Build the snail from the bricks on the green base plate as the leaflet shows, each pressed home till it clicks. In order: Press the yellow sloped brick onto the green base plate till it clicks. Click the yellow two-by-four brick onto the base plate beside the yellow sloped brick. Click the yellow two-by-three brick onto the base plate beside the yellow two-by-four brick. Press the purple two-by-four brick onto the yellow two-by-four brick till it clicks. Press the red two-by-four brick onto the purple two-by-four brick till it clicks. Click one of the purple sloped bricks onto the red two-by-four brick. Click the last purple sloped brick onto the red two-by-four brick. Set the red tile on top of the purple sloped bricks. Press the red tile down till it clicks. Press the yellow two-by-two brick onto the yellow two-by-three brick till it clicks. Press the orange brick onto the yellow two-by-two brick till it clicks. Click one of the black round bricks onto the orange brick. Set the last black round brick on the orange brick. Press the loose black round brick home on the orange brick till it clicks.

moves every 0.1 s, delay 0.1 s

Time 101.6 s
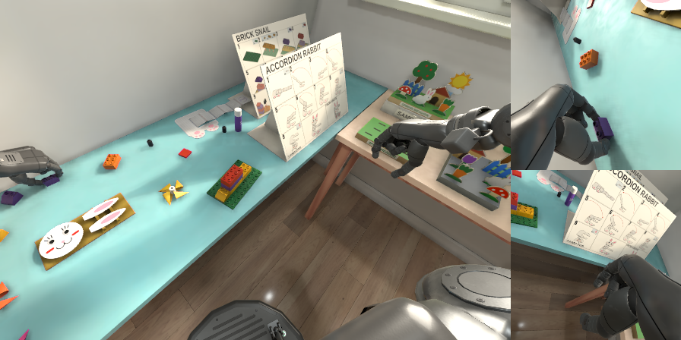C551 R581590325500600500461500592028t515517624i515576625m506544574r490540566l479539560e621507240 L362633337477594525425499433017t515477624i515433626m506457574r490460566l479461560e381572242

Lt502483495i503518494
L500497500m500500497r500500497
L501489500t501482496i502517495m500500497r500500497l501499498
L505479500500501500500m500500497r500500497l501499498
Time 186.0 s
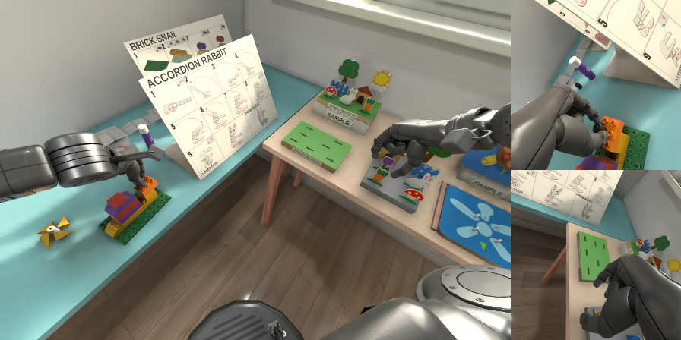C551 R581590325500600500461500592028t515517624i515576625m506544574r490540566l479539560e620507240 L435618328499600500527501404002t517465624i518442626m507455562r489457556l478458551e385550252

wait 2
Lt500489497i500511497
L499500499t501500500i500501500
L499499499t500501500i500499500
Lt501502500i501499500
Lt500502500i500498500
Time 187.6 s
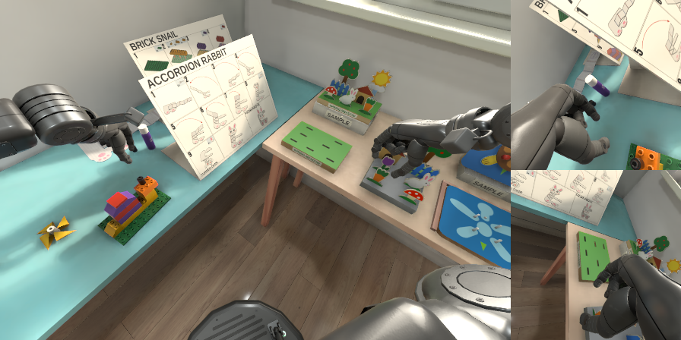C551 R581590326500600500461500592028t515517624i515576625m506544574r490540566l479539560e620507240 L425607344499600500520500402017t515475624i516431625m506457573r490459562l478461557e387545254

L469506549501506499500r500500502e520516525
L471512546501506499500l501500502
L475524539501506500500l500500501
L480533530500505500500r500501501
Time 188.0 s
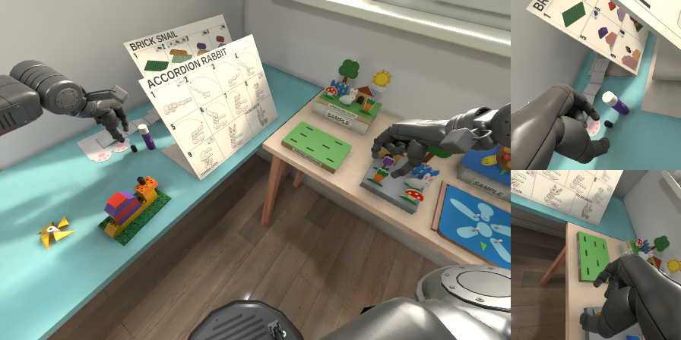C551 R581590326500600500461500592028t515517624i515576625m506544574r490540566l479539560e620507240 L413609363501600500511500401017t515475625i516431625m506457574r490459565l479461559e395551263

L488533517
L494526507
L499515501
hold
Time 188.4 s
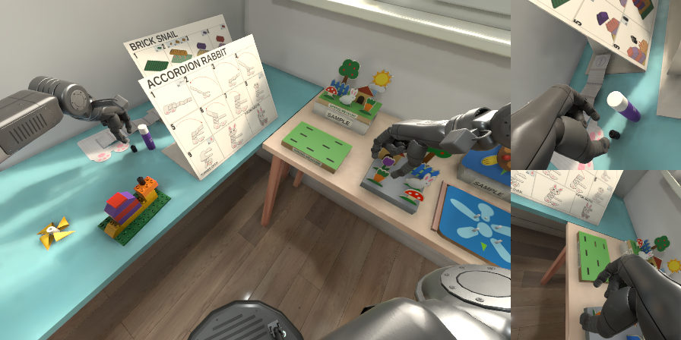C551 R581590325500600500461500592028t515517624i515576625m506544574r490540566l479539560e620507240 L408621372501600499507499400017t515475625i516431625m506457574r490460566l478461559e403561270

hold
hold
hold
L500506499
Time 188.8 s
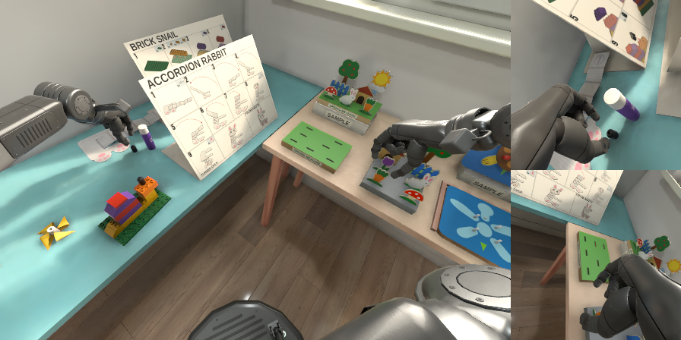C551 R581590325500600500461500592028t515517624i515576625m506544574r490540566l479539560e620507240 L408623372501600500507500400017t515475625i516431625m506457574r490460566l478461559e404563271

L500513499501500501500
L500518499
L500519499
L500517499
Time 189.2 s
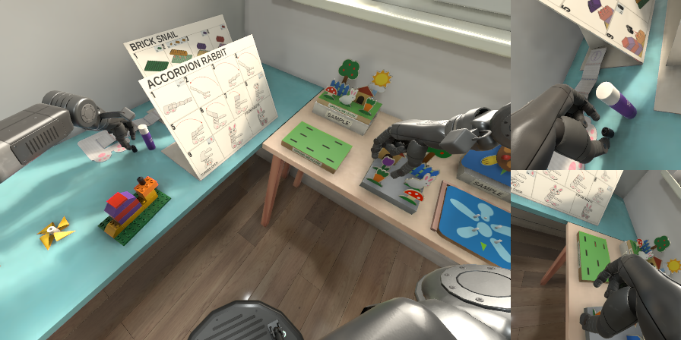C551 R581590325500600500461500592028t515517624i515576625m506544574r490540566l479539560e620507240 L408628372500600500507500400017t515475625i516431625m506457574r490460566l478461559e404565271

L500515499
L499508499
hold
hold
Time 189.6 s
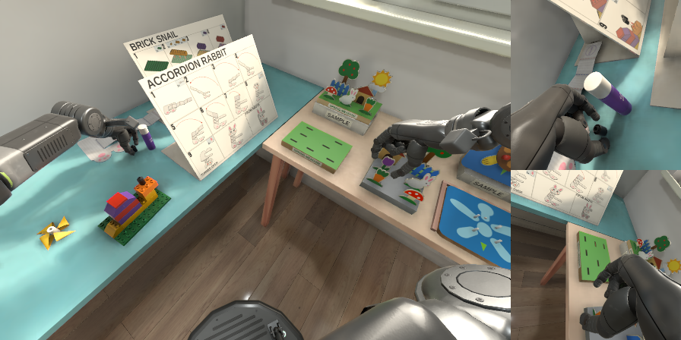C551 R581590325500600500461500592028t515517624i515576625m506544574r490540566l479539560e620507240 L408634372500600500507500400017t515475625i516431625m506457574r490460566l478461559e406569271

hold
Lt500494500i500504500
hold
Lt500494500i500504500
Lt500495500i500504500
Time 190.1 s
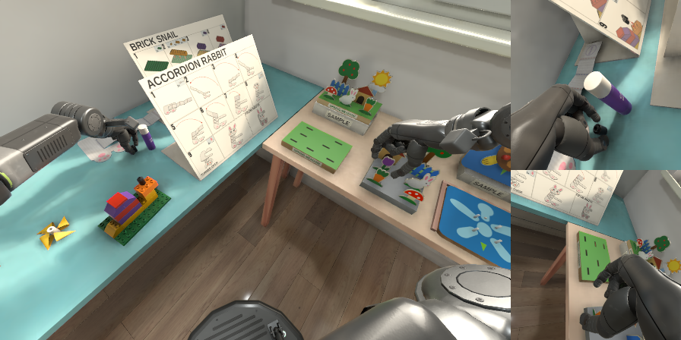C551 R581590325500600500461500592028t515517624i515576625m506544574r490540566l479539560e620507240 L408634372500600500507500400010t515470625i516434625m506457574r490460566l478461559e406569271

Lt500495500i500504500
Lt500495500i500505500
Lt500495500i500505500
Lt500497499i500503499
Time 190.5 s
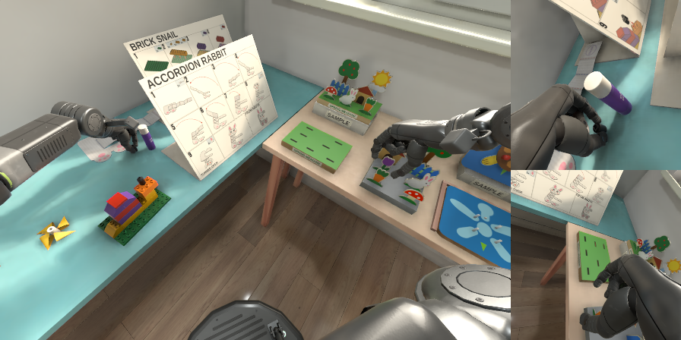C551 R581590325500600500461500592028t515517624i515576625m506544574r490540566l479539560e620507240 L408634372500600500507500400004t515466625i516438626m506457574r490460566l478461559e406569271

Lt500492497i501508497m500500498r500500499l501499499
Lt501486495i502513495m500500497r500500497l501500497
L500493499t501484494i502514495l501499497
L500483499t502484494i502514495m500500497r500500497e496488499
L501468497i502515495m500500497r500500497l501499498e491479497
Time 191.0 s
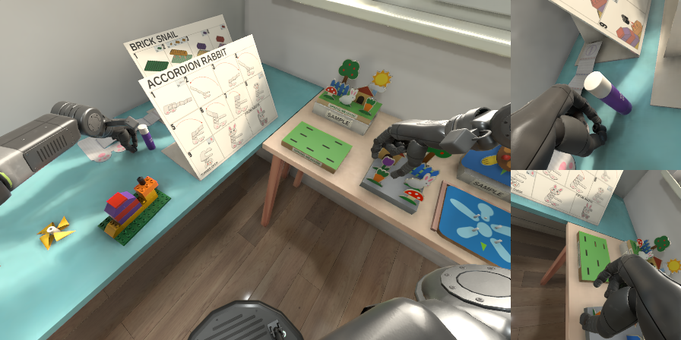C551 R581590325500600500461500592028t515517624i515576625m506544574r490540566l479539560e620507240 L408633372500600500507500400002t515464624i516439625m506456572r490460563l479461557e405568271

L503455494500501500500m500500497l500500498e487472493
L509449486500502500500t502484495m500500497r500500497l500500498e481469488
L515449476500504500500i503516494m500500497l500500498e475468480
L521458465500505499500m500500497r500499497l500499498e472472474
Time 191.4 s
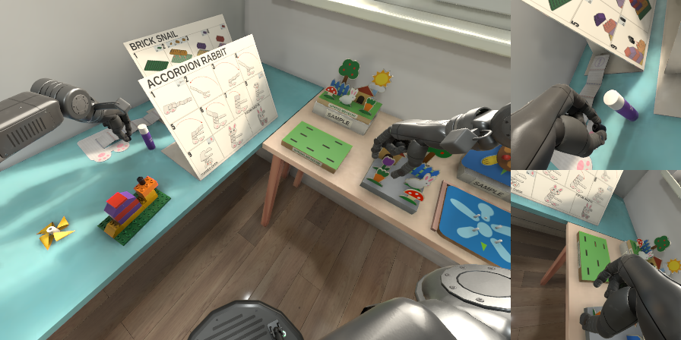C551 R581590325500600500461500592028t515517624i515576625m506544574r490540566l479539560e620507239 L410618370499600501506501400001t515464624i515439625m506456569r490460560l479460555e400558268

L527469457500507499500t502484494m500500497l500499498e473476471
L531482452499507499500e476482471
L533492450499508500500m500500497r500499498l500499498e479488473
L533498449499508500500e481493474
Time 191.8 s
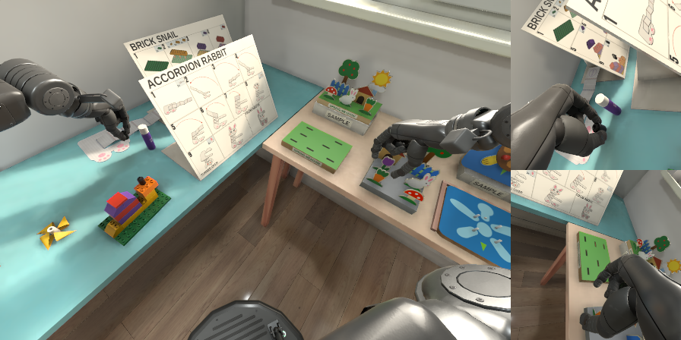C551 R581590326500600500461500592028t515517624i515576625m506544574r490540566l479539560e620507240 L420605355500600501498501400001t515464624i516439625m506456565r490459558l478459552e389548257

L532501450499508499500e485496478
L529503456499507499500m500499499r500499499e488498481
L524505464499506499500e492500487
L518509472499504500500
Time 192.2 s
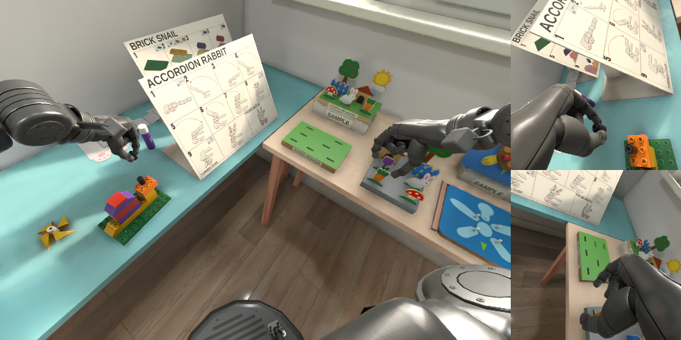C551 R581590326500600500461500592028t515517624i515576625m506544574r490540566l479539560e620507240 L433604335500600501487501401002t515464624i516439625m506456563r490458556l478458551e383546248

L513514479500503500500
L509519486
L503521494500501499500
L500517498
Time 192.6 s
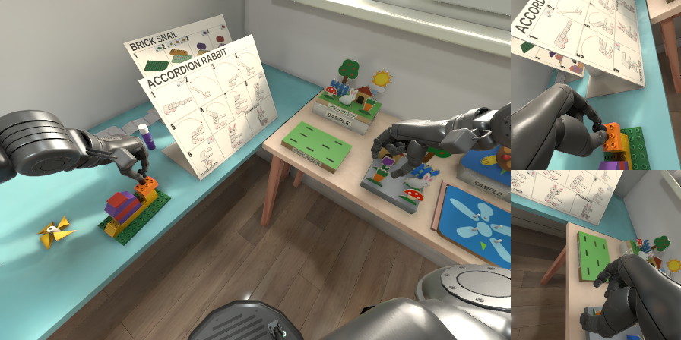C551 R581590326500600500461500592028t515517624i515576625m506544574r490540566l479539560e620507240 L439610326500600501483501401002t515464624i516439625m506455563r490458556l478458551e381548245

hold
hold
hold
L499504500
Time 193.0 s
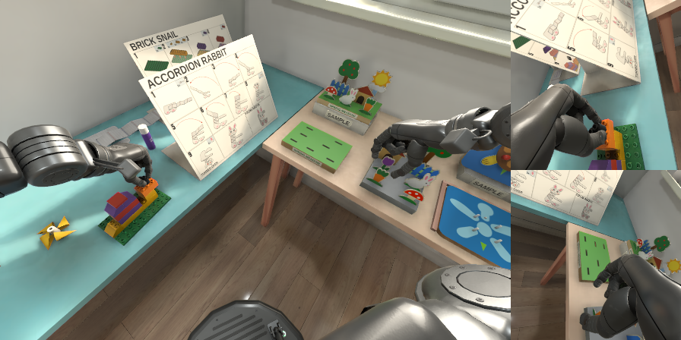C551 R581590326500600500461500592028t515517624i515576625m506544574r490540566l479539560e620507240 L439614326500600500483500402002t515464624i516439625m506455563r490458556l478458551e381551245

L498507500
L497507500
L498504500500500501500
L499503499
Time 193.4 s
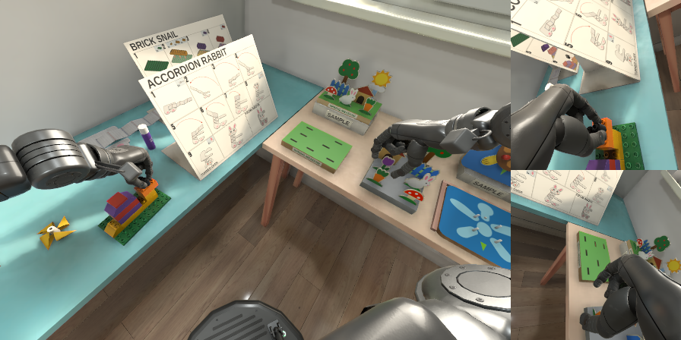C551 R581590326500600500461500592028t515517624i515576625m506544574r490540566l479539560e620507240 L438617326500600500483500402002t515464624i516439625m506455563r490458556l478458551e381552245

L500503499
hold
hold
L498500498
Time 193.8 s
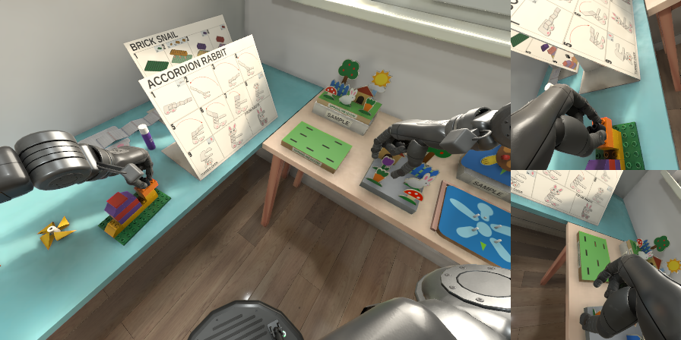C551 R581590326500600500461500592028t515517624i515576625m506544574r490540566l479539560e620507240 L438617326499600501483501402002t515464624i516439625m506455563r490458556l478458551e381552246

L498498498
hold
L499500499
L499501499
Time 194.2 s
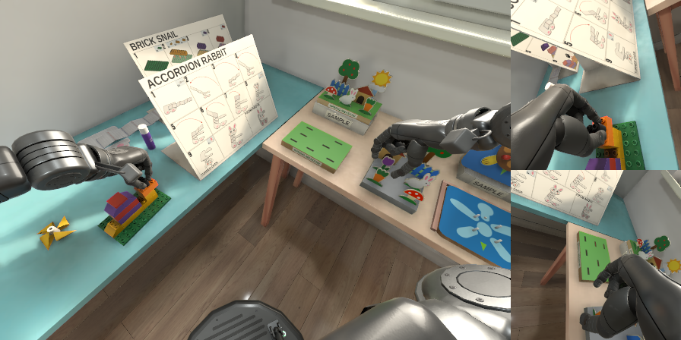C551 R581590326500600500461500592028t515517624i515576625m506544574r490540566l479539560e620507240 L438617326499600500483500402002t515464624i516439625m506455563r490458556l478458551e381552245

L499502499
L499502499
hold
hold
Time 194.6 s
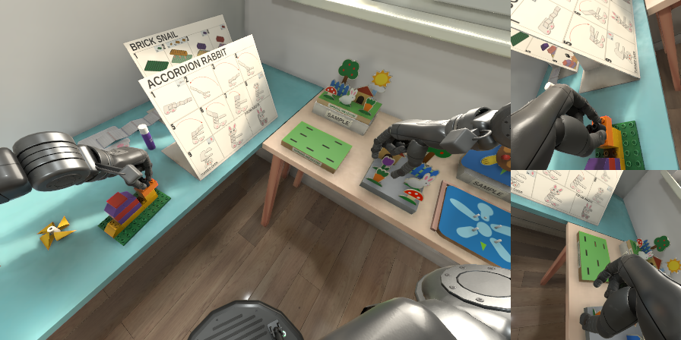C551 R581590326500600500461500592028t515517624i515576625m506544574r490540566l479539560e620507240 L438617326499600501483500402002t515464624i516439625m506455563r490458556l478458551e381553245

L499503499t504482493i503518493
L499505499i503519493
L499507499
L500508499
L500510498e500501501
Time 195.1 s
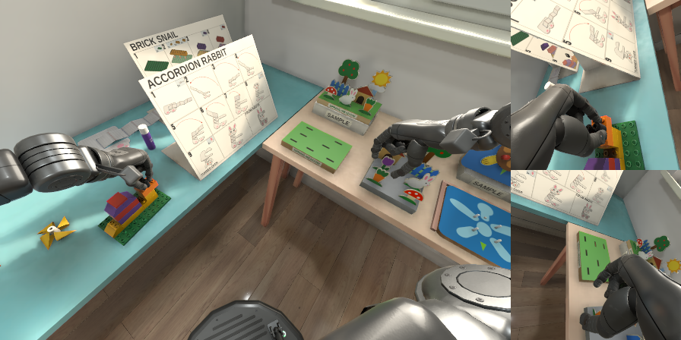C551 R581590326500600500461500592028t515517624i515576625m506544574r490540566l479539560e620507240 L438618326499600501483501402002t516464624i517440625m506455563r490458556l478458551e380553245

L499512498
hold
L499513498t501481493
hold
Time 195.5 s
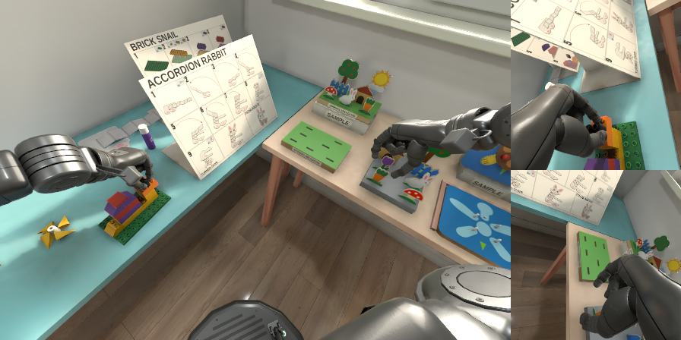C551 R581590326500600500461500592028t515517624i515576625m506544574r490540566l479539560e620507241 L438618327500600502483502402002t516464624i517440625m506455563r490458556l478458551e380553246

L499512498
L499508498
L499505499
L499504499
hold
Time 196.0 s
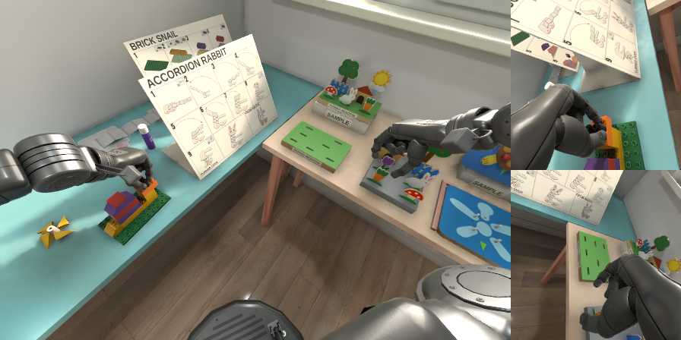C551 R581590325500600500461500592028t515517624i515576625m506544574r490540566l479539560e620507240 L438618326500600501483501401002t515464624i517440625m506455563r490458556l478458551e380552245

hold
L500503499t501490497i501509497
Lt500501500i500501500
L500502499i500499500
Lt500501500i500498500
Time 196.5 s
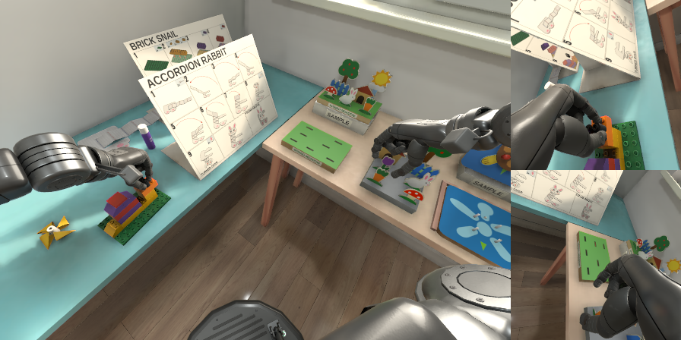C551 R581590325500600500461500592028t515517624i515576625m506544574r490540566l479539560e620507240 L438618326499600501483501401003t515465624i517440625m506455563r490458556l478458551e381552245

L499501499t500501500i500497500
L499499499t500502500i500497500
L499491499t500509500i499492501m500501504r500500503l500501503
L499481500t500509500i498490501m500501506r500501503
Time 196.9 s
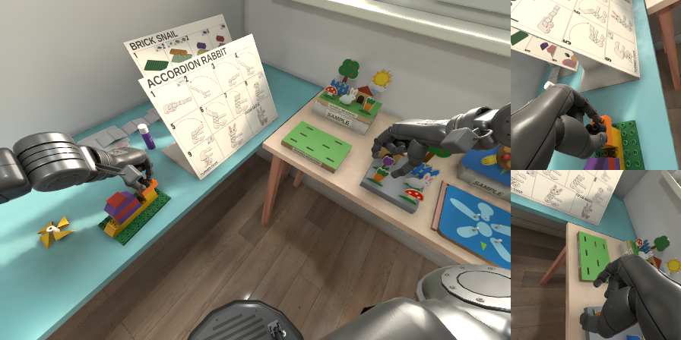C551 R581590325500600500461500592028t515517624i515576625m506544574r490540566l479539560e620507240 L438617326499600500483500402007t515468624i517437625m506455563r490458556l478458551e381552245

L498475500499500499500t500506500i498494500m500500506r500502507l501502506
L498477500i499500500m500500506r500501504l500501504
L498486500m500500506r500501503l500500503
Lm500501504r500500502l500500502
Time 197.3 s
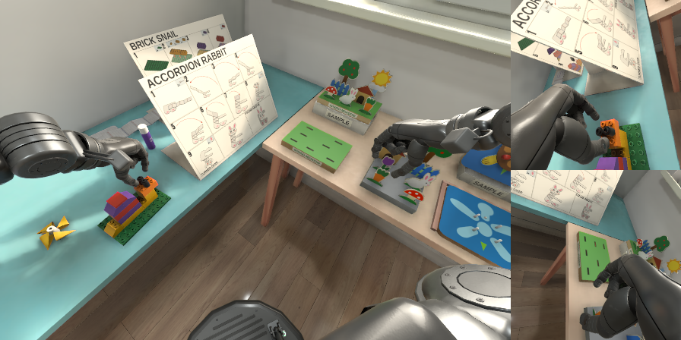C551 R581590325500600500461500592028t515517624i515576625m506544574r490540566l479539560e620507240 L437609326500600499483499402017t515475624i515430625m506456570r490459562l478460556e380548244

Lm500500502
Lm500500501r500500502
Lr500500502l501500501
Lt504498500i500497500m500500502
Lt527487498i500476499m499501514r500503506l500500502
Lt547467486i502450491m497472545r498493533l500501513
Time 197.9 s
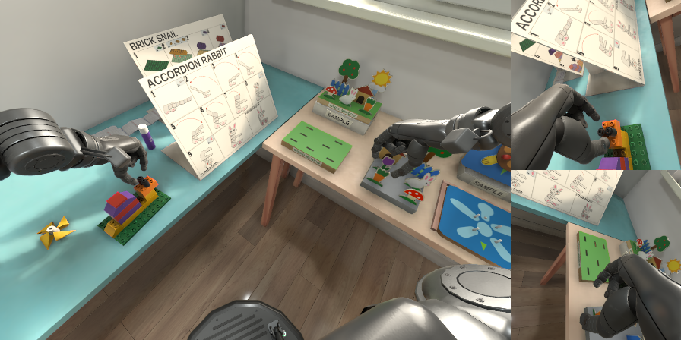C551 R581590325500600500461500592028t515517624i515576625m506544574r490540566l479539560e620507240 L437608326500600499483499402016t516475624i515431626m506457574r490459565l479460559e380548244

Lt548449469i505439479m495420545r494453554l493480540
Lt523440457i509450473m499398517r492407535l483437538
Lt496448459i509472479m501420488r493408504l478419513
Lt488470476i507489489r499442483l486437488
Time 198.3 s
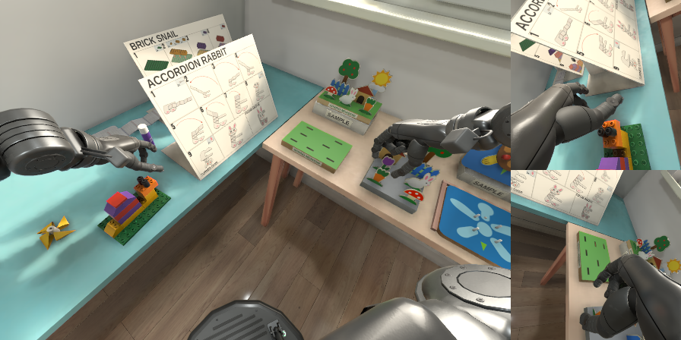C551 R581590325500600500461500592028t515517624i515576625m506544574r490540566l479539560e620507240 L437609326500600499483499402034t571427598i520369608m502388626r484419621l473442599e380548244

Lt493490492i502500501m501492494r501484491l496478488
Lt497507507i495523519m499519511r501505503l500495495
Lt493522514i491555530m499567515r502543516l502519512
Lt482535513i492581523m501596483r505584496l511559509
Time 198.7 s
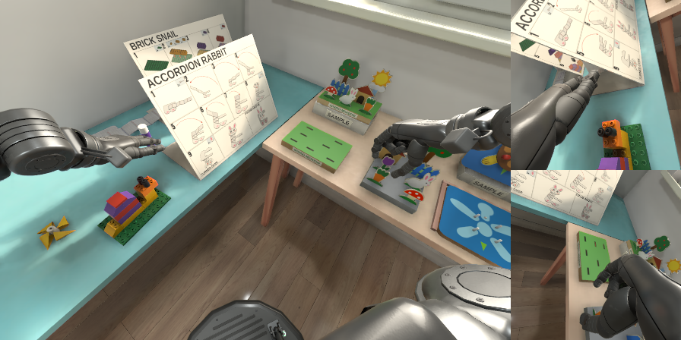C551 R581590325500600500461500592028t515517624i515576625m506544574r490540566l479539560e620507240 L437608326500600499483499402025t560399576i525363604m504357611r483365607l459383590e380548244

Lt470544502i497571508m503579458r506585461l517576482
Lt471536494m503539456r505553451l515558462
Lt479525493m501509478r502516466
Lt491510497i500506498m500502493l504503484
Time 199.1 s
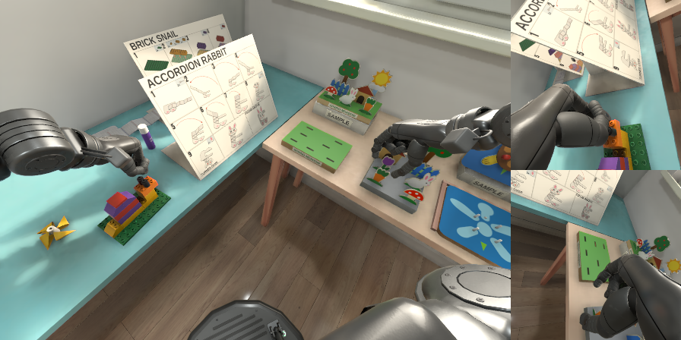C551 R581590325500600500461500592028t515517624i515576625m506544574r490540566l479539560e620507240 L437609326500600499483499402000t532443585i517446626m506455584r489458581l474459579e380548244

Lt496503497m500500495r500500494l501501494
L500501500t498502498r500499495l500500495
L499505500i500501500l500499496
L499508500l500499498
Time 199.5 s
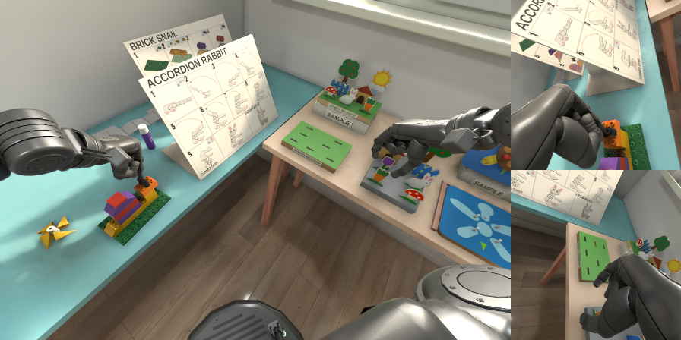C551 R581590325500600500461500592028t515517624i515576625m506544574r490540566l479539560e620507240 L437609326500600499483499402000t522454581i517452624m506456575r490460568l478462562e380548244

L499508500501500500500e500501500
L499507500
L500506500
L500507499
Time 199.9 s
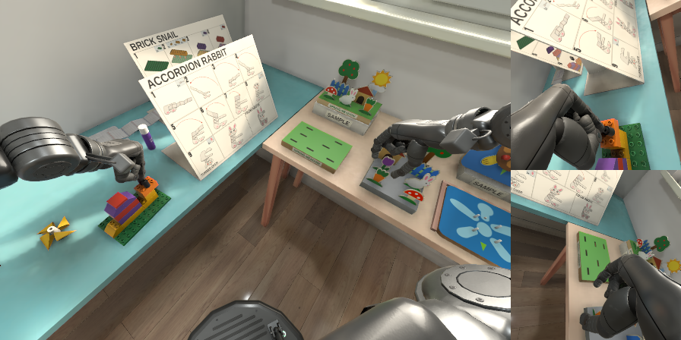C551 R581590326500600500461500592028t515517624i515576625m506544574r490540566l479539560e620507240 L437612326500600500483500402000t521456580i517452624m506456575r490459566l478461560e381549244

L499506499
L499506498
L499508498
L498510497i500499500
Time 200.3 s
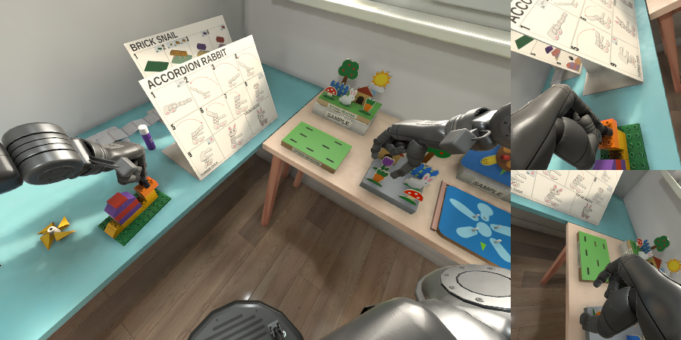C551 R581590326500600500461500592028t515517624i515576625m506544574r490540566l479539560e620507240 L437614327500600501482501402000t521456580i517453624m506456575r490459566l478461560e380550245

hold
L498508497
L499508497
L499505498
L499498498
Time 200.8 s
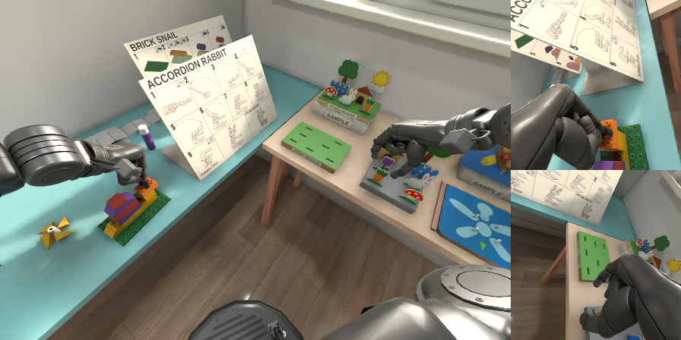C551 R581590326500600500461500592028t515517624i515576625m506544574r490540566l479539560e620507240 L437614327500600501483501402000t521456580i518454624m506456575r490459566l478461560e380551245

L499493499
L499489499
L499486499
L499484499i500498501
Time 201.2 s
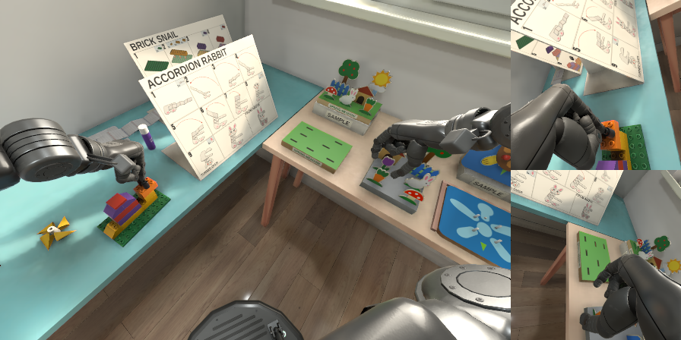C551 R581590326500600500461500592028t515517624i515576625m506544574r490540566l479539560e620507240 L437612326500600500483500402000t521456580i518454624m506456575r490459566l478461560e381550244

L500486499
hold
hold
L499500500
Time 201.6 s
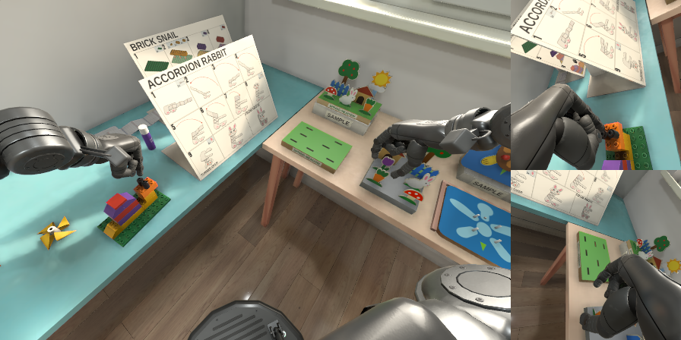C551 R581590326500600500461500592028t515517624i515576625m506544574r490540566l479539560e620507240 L437608326500600500483500402000t521456580i518452625m506456575r490459566l478461560e380548244

hold
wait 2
L499489499
L499478496e500486496
L497472481
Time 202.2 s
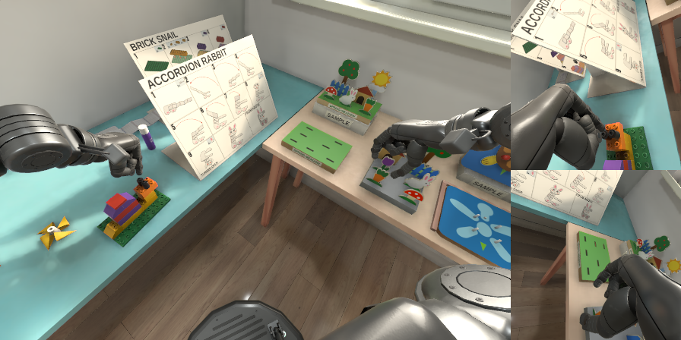C551 R581590326500600500461500592028t515517624i515576625m506544574r490540566l479539560e620507240 L437605326500600500483500402000t521456580i518452625m506456575r490459566l478461560e380547244

L495476462
L493482450
L493488448
L495493457
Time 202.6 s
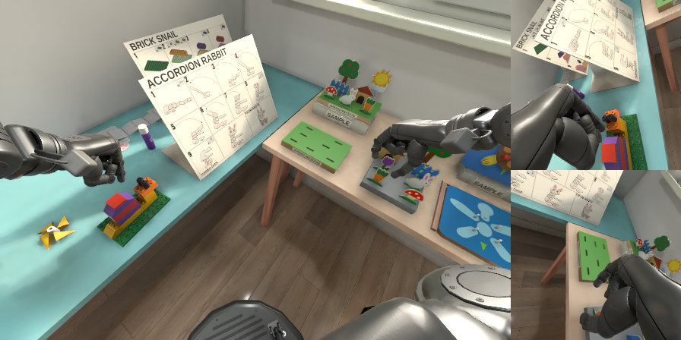C551 R581590326500600500461500592028t515517624i515576625m506544574r490540566l479539560e620507240 L435596311500600501483501402000t521456580i518452625m506456575r490459566l478461560e376542233

L496497470
L498499485
hold
hold
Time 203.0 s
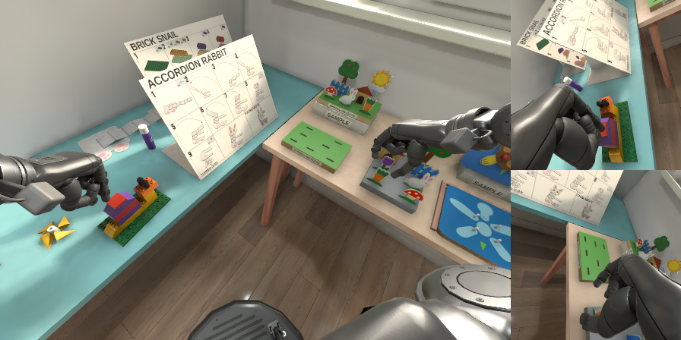C551 R581590326500600500461500592028t515517624i515576625m506544574r490540566l479539560e620508240 L434595301500600501483501402000t521456580i518452625m506456575r490459566l478461560e373543222

L500500500
hold
Lt500500502i499497501
Lt499502518i498483504
Lt497519538i497462503
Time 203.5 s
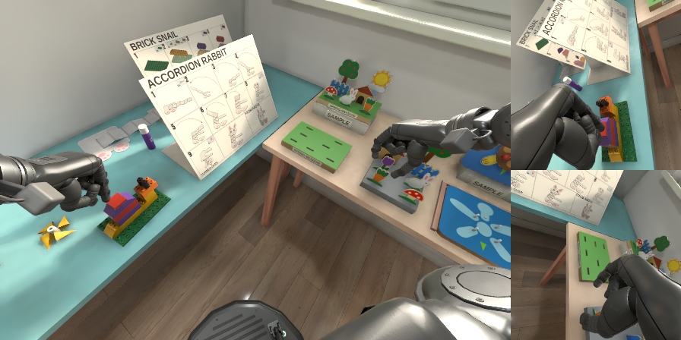C551 R581590326500600500461500592028t515517624i515576625m506544574r490540566l479539560e620507240 L434595301500600500483500402000t521456581i517451625m506456575r490459566l478461560e373543222

Lt495542541i498453500l501500500
Lt495552525i499458495
Lt497538508
Lt499521498
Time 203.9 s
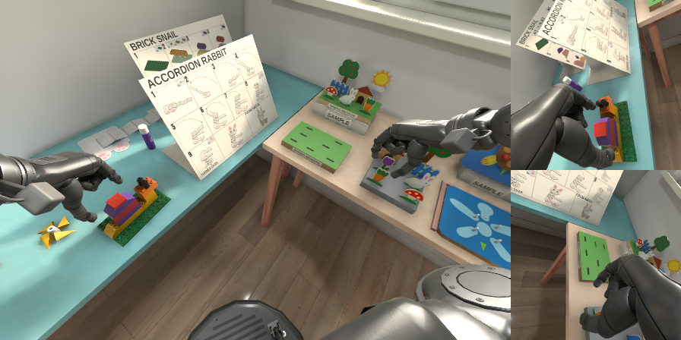C551 R581590326500600500461500592028t515517624i515576625m506544574r490540566l479539560e620507240 L434595301500600500483500402055t516499625i515403626m506456575r490459566l478461560e373543222

hold
hold
hold
hold
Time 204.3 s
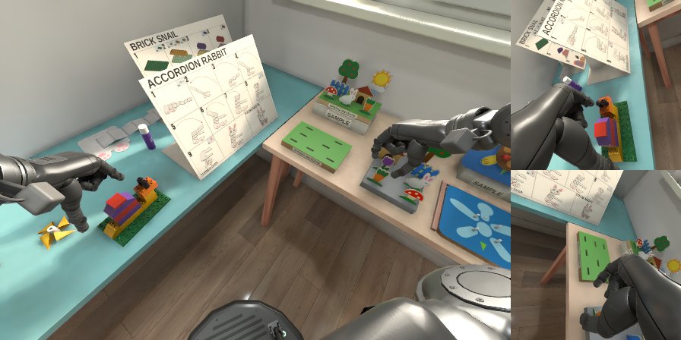C551 R581590326500600500461500592028t515517624i515576625m506544574r490540566l479539560e620507240 L434595301500600500483500402069t515512623i515399625m506456575r490459566l478461560e373543222

hold
hold
hold
hold
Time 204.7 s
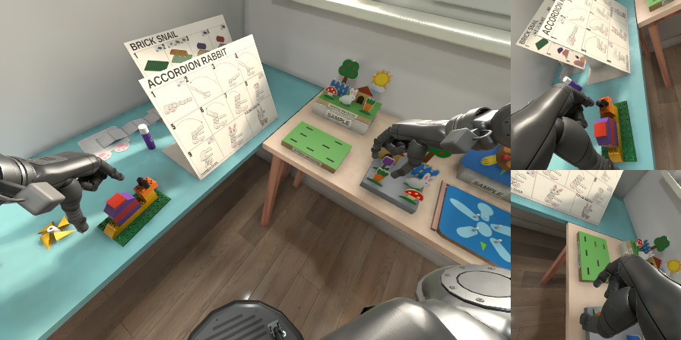C551 R581590326500600500461500592028t515517624i515576625m506544574r490540566l479539560e620507240 L435595301500600500483500402070t515512623i515399625m506456575r490459566l478461560e373543222

hold
hold
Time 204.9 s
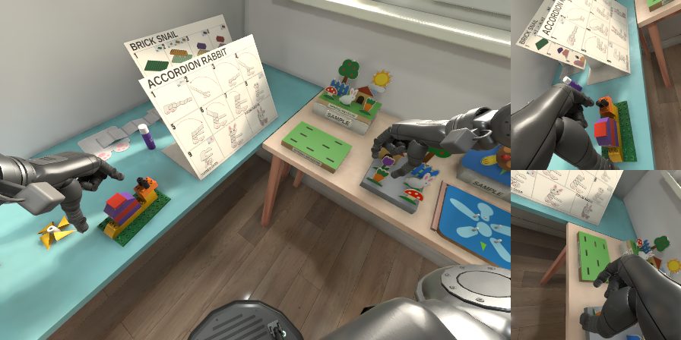C551 R581590326500600500461500592028t515517624i515576625m506544574r490540566l479539560e620507240 L435595301500600500483500402070t515512623i515399625m506456575r490459566l478461560e373543222

hold
hold
hold
hold
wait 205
done
